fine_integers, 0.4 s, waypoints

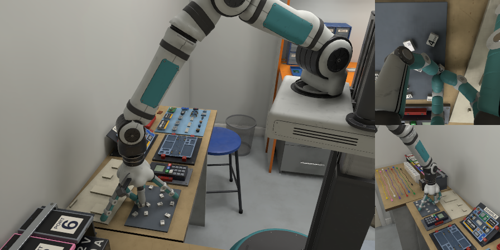R 490 365 15, 0 0 -100, 74 -68 0, 8, tips 0 -12 132, 108 -35 134, 7 11 133, -7 10 133, -107 -35 134. Base. Camera 86 924 637, 35 -81 -47, -92 -40 0
49048,36514,1457,28739,12655,5,816,0,-1160,13249,10803,-3495,13370,727,1059,13298,-690,957,13269,-10727,-3452,13434,0,0,0

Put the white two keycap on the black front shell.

49027,36492,3265,28742,12663,26,0,0,-894,13031,10603,-3395,13570,565,815,13080,-514,783,13090,-9971,-3212,13914,7,2,1
